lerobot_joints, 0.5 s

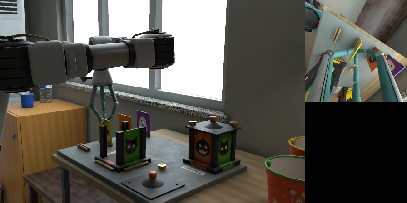R joints 101 18 -90 94 -88 90 -101, 496 59 919, 6 0 -100, 100 -5 6, 6, tips 0 -12 199, 7 4 200, -7 4 199. Torso joints 283. Base. Camera -244 -947 1224, 70 70 -18, 71 -71 1
{"j1.pos": 100.6, "j2.pos": 18.2, "j3.pos": -90.2, "j4.pos": 94.2, "j5.pos": -88.5, "j6.pos": 90.5, "j7.pos": -101.1, "grip.pos": 3, "thumb_x.pos": 0.0, "thumb_y.pos": -11.7, "thumb_z.pos": 199.2, "index_x.pos": 6.7, "index_y.pos": 4.2, "index_z.pos": 199.6, "middle_x.pos": -7.0, "middle_y.pos": 4.1, "middle_z.pos": 199.2, "t1.pos": 283.3, "forward.pos": 0.0, "left.pos": 0.0, "turn_left.pos": 0.0}

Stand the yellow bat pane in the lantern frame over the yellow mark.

{"j1.pos": 100.6, "j2.pos": 18.2, "j3.pos": -90.2, "j4.pos": 94.2, "j5.pos": -88.5, "j6.pos": 90.5, "j7.pos": -101.0, "grip.pos": 0, "thumb_x.pos": 0.0, "thumb_y.pos": -3.6, "thumb_z.pos": 196.2, "index_x.pos": -5.3, "index_y.pos": -2.9, "index_z.pos": 194.1, "middle_x.pos": 5.9, "middle_y.pos": -2.9, "middle_z.pos": 194.0, "t1.pos": 283.3, "forward.pos": 0.0, "left.pos": -0.1, "turn_left.pos": 0.0}
